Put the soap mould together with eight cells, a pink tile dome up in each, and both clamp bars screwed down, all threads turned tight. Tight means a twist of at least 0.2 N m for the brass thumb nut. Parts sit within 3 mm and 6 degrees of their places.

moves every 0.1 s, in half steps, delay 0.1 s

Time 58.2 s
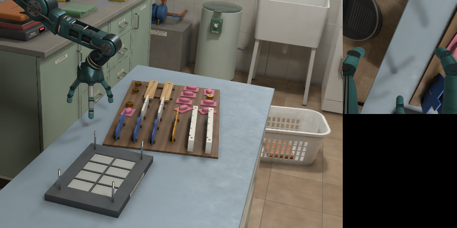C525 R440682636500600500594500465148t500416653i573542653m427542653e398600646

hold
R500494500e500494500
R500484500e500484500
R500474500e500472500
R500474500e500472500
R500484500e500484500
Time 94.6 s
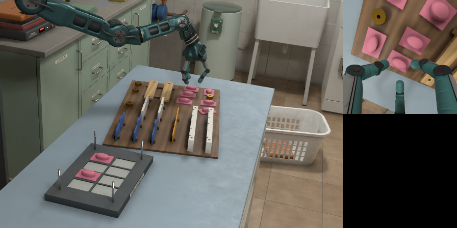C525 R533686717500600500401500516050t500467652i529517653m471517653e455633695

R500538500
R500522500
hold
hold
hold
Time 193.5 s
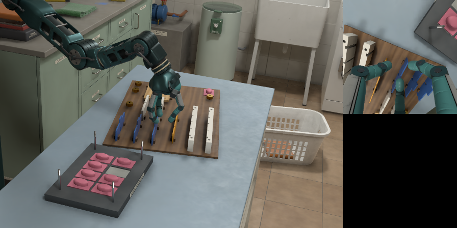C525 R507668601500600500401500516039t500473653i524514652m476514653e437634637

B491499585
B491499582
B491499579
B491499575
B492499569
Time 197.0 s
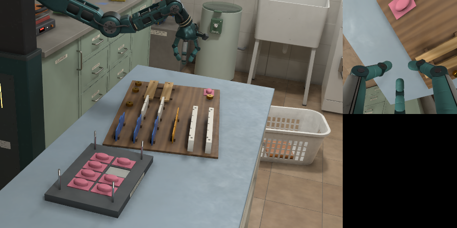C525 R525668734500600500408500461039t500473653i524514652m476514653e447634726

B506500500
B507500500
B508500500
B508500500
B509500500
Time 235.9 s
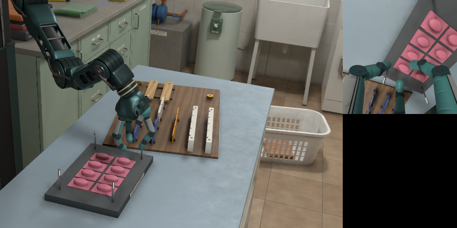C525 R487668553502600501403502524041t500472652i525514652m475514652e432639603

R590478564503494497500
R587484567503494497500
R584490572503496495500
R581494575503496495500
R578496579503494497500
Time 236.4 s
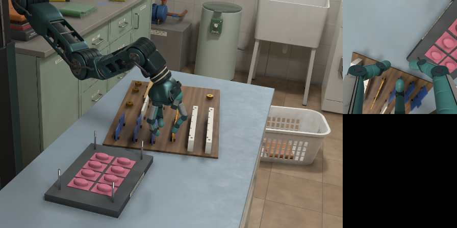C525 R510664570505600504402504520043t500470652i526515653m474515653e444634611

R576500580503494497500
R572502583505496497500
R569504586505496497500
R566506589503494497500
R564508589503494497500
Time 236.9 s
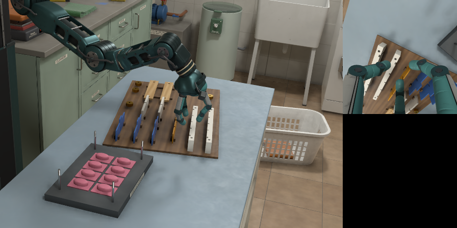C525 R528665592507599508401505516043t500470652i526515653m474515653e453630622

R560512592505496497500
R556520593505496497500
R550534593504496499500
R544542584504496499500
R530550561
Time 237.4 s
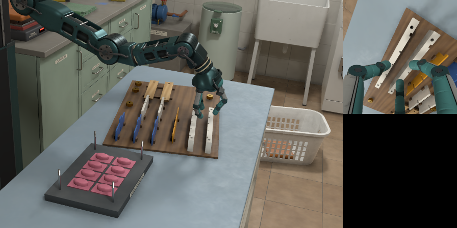C525 R542671616507599512401506512043t500470652i526515653m474515653e460628634

R517550533501498498500
R505534511
hold
hold
hold
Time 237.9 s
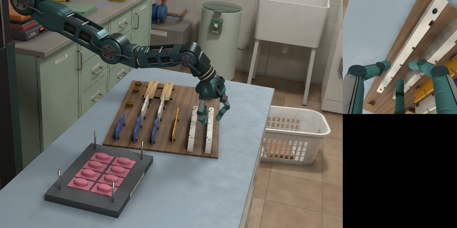C525 R544678620508599513401507511043t500470652i526515653m474515653e460629636

R500520500
R500538500500500502500
R500546500
R502534500
R500522500
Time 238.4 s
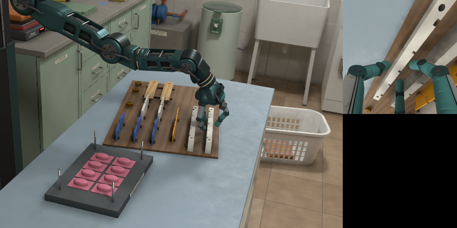C525 R544686620507599513401505511043t500470652i526515653m474515653e460628636

hold
hold
hold
Rt500505501i494497500m506497500
Rt500510501i490494500m510494500
Rt500511500
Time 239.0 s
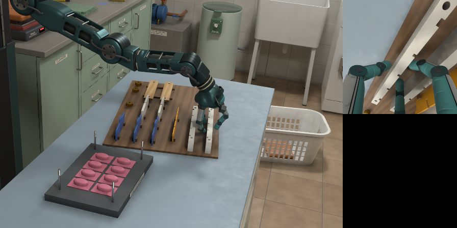C525 R544687620507599513401506511034t500474653i522513653m478513653e460629636

Rt500504499i494497498m506496498
Rt500506496i492495495m508495495
Rt500509495i488493493m512493493
R500492500
R500480500t500510496
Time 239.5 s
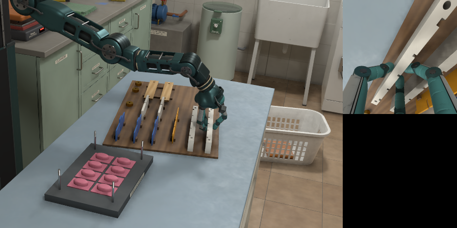C525 R544687620507599513401506511020t500478652i514508650m486508650e460629636

R500462500
R500446500i493496497
R500446500
R500470500
R500492500
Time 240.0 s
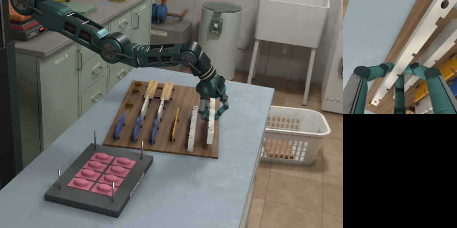C525 R544677620507599513401506511018t500477652i512507650m487507650e460628636

hold
hold
hold
R496474493t500513495i492495495m508495496
R491452482t500516493i488493493m512493493
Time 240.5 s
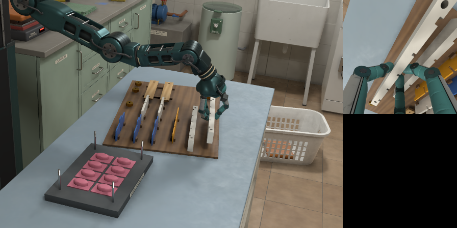C525 R544677620507599513401505511018t500477652i512507650m487507650e461628636

R484438452500502498500m512492493
R472444429500504500500i488493493
R461452411500506500500i488493493m512493493
R456466406
R451476403500504500500
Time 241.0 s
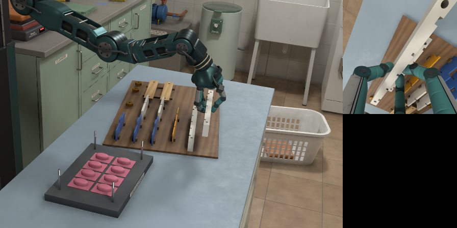C525 R538664604508599513401506514015t500477653i511506649m489506649e459625628

R449482406500506500500
R444488407498506500500
R440492408498506500500
R436496409
R434496411500504498500
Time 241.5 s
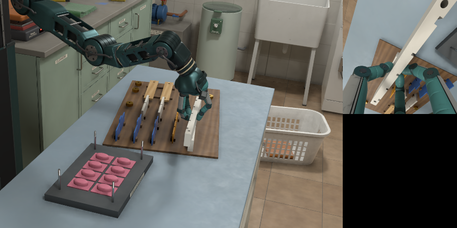C525 R524660580509599512402506519015t500477653i510506649m490506649e451624615

R431498414500506498500
R428500417500506500500
R424500420500506500500
R423500423498506500500
R419502425498506500500
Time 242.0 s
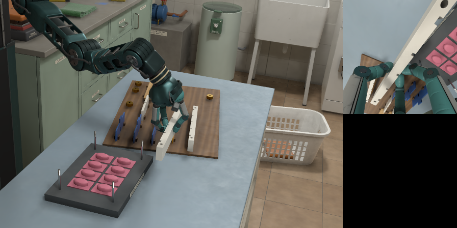C525 R505660558510599511403507523015t500477653i510506649m490506649e441625603

R418504428
R417508432500504500500
R418512438500506500500
R432520453
R453524471
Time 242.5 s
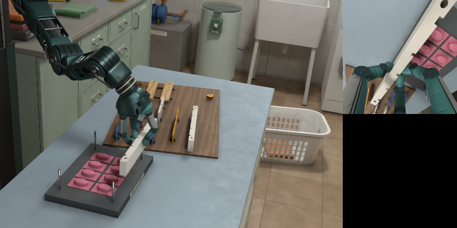C525 R484663540511599510404507528015t500477653i510506649m490506649e429626594

R478518487500502500500
hold
hold
hold
hold
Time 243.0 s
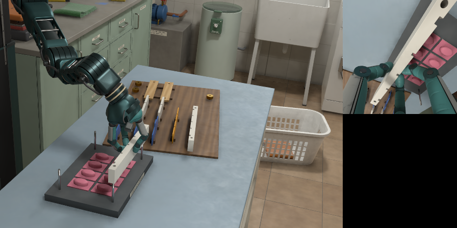C525 R480666538511599510405507529015t500477653i510506649m490506649e425627592

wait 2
R498502500500498500500
R498504499
R498506499
R498506500
R499510502
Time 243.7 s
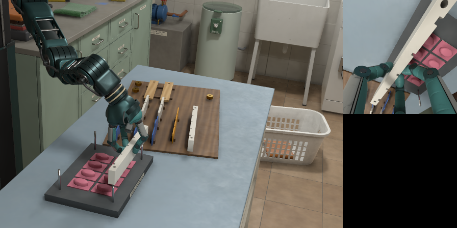C525 R480667537511599510404507528015t500477653i510506649m490506649e425627592

R500510502
R500506500
hold
hold
hold
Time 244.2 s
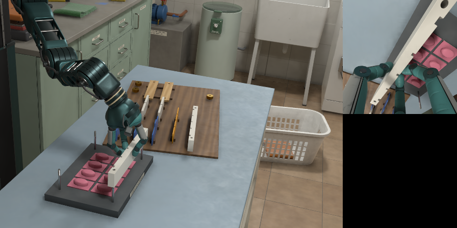C525 R480669538511599510404507528015t500477653i510506649m490506649e425628592

R500506502
R500516502
R500522502
R500520500
R500512500
hold
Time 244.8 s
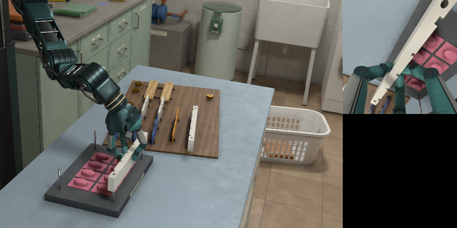C525 R480673538510599510404507528014t500476653i510506649m490506649e424630593

hold
hold
R500512500503500497500
R500530498505500497500
R500542498
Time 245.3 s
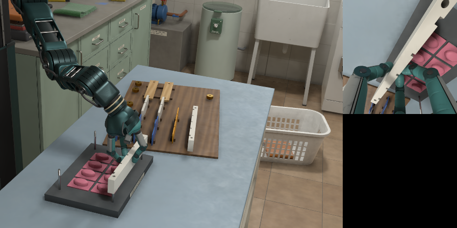C525 R480675538512599512404508528014t500476653i510506649m490506649e424630593

R500540498
R500530500
R500514502
R500508500
R500506500
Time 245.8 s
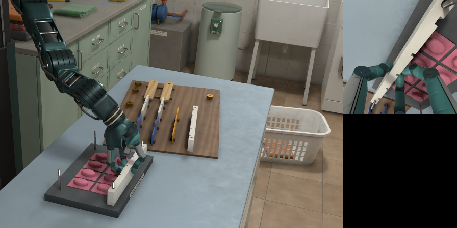C525 R480683538512599512404508528014t500476653i510506649m490506649e423631593

R500504500
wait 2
Rt500509497i495497497m505497497
Rt500501500i499500500m501500500
Rt500499500i501501500m499501500
Rt500499499i502501500m498501500
Rt500498499i502501500m498501500
Rt500498499i503502500m497502500
Rt500497500i504502500m496502500
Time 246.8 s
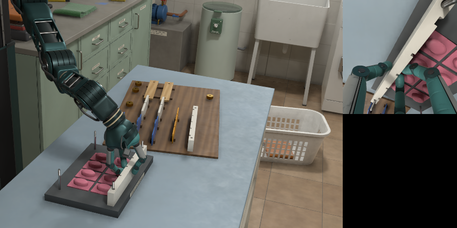C525 R480684538512599512404508528019t500473653i512507649m488507649e423631593

Rt500498500
Rt500501500
Rt500502500i505503502m495503502
R500492500i506504503m494504503
R500478500t500501500i506504503m494504503
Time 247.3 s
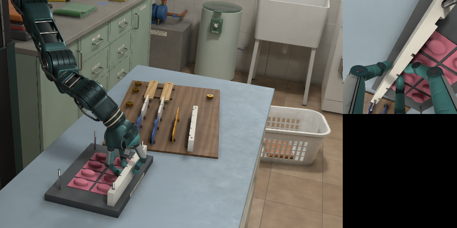C525 R480684538512599512404508528027t500473653i517510650m483510650e423631593

R500468500t500501500
R500464500
R500470502i502501500m498501500
hold
hold
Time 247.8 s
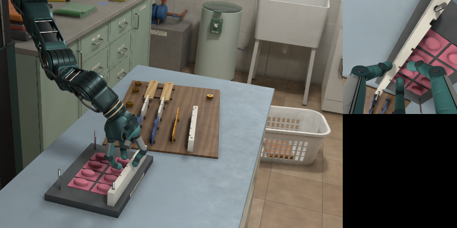C525 R480676538512599512404508528035t500474653i522513652m478513652e424630593

R500500500
hold
hold
R503474503500498502500t500497500i503501500m497502500
R513444511499494502500t500496500i503502500
R534422529495486503500
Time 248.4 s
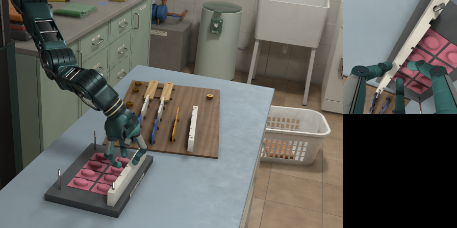C525 R480675538511599513404507528037t500474653i523513652m477513652e424629592

R553422548492476508500
R570434565488468511500
R579450577486464512500
R581468585487460514500
R581476591487460514500
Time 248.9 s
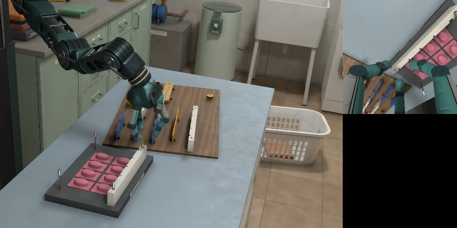C525 R496657553501600504400501502043t500470653i526515652m474515652e439620599

R575484594487460514500
R574490597485460512500
R571494602485458512500
R566498605485458512500
R560500607485458512500
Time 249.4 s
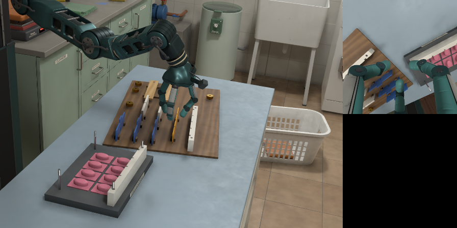C525 R515653577490599489407487467043t500470653i526515652m474515652e454616615

R556504608485460512500
R553504610485460512500
R549504613485460512500
R543508615485460512500
R537514612485462512500
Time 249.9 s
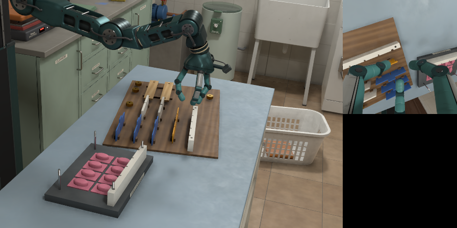C525 R528654605487595471427471439043t500470653i526515652m474515652e464613635

R527522590488468511500
R518526562491478506500
R507520529497490503500
hold
hold
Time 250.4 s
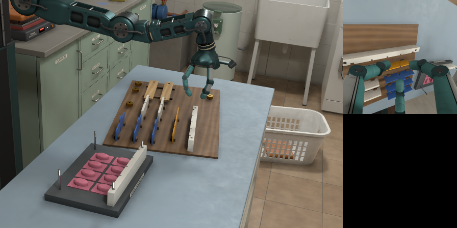C525 R534659622487591460443460428043t500470653i526515652m474515652e467612645

hold
hold
hold
R500504500
R500516500e500520500
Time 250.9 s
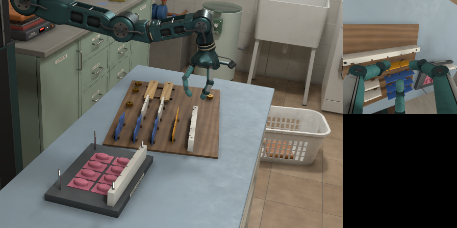C525 R533659622487591461443461428043t500470653i526515652m474515652e467612645

R500534500e500538500
R500548500e500552500
R502554500e500552500
R500558500e498554500
R500554500e498552500
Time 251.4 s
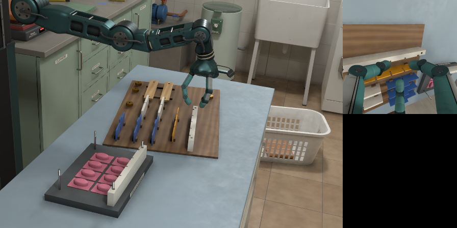C525 R534670622487591461443461428043t500470653i526515652m474515652e467624645

R500544500e500548500
R500528500e500536500
Re500516500
hold
hold
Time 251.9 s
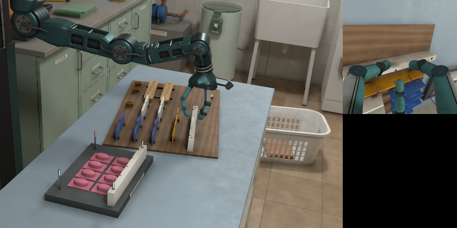C525 R534678622487591461443461428043t500470653i526515652m474515652e467631645

hold
hold
R500522502
R500542502500498500500
R500548502
